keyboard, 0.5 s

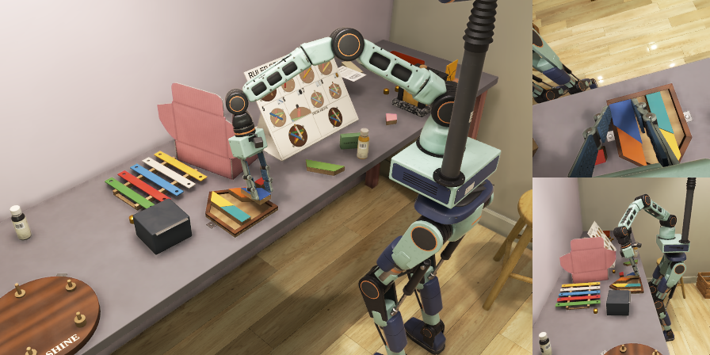R -39 1039 1366, 23 94 -26, -72 -2 -69, 45. Base. Camera 1124, -1 59 81, 100 2 0

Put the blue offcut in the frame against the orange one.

> f4 x9
